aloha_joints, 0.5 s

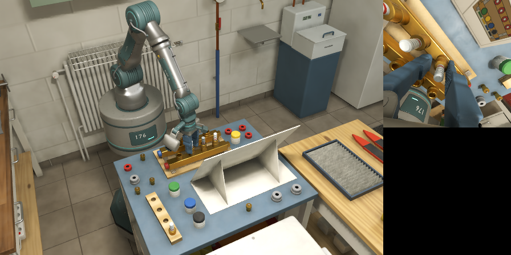R joints -15 28 119 0 34 162, 481 117 952, -1 0 -100, 54 -84 0, 34. Torso joints 226. Base. Camera 1512 -313 1973, -72 31 -63, 43 90 -5
[-0.256, 0.486, 2.071, -0.004, 0.589, 2.829, 0.38, 0.226, 0.000, 0.000, 0.000]

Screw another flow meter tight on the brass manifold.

[-0.269, 0.502, 2.042, -0.003, 0.596, 2.013, 0.38, 0.226, 0.000, 0.000, 0.000]
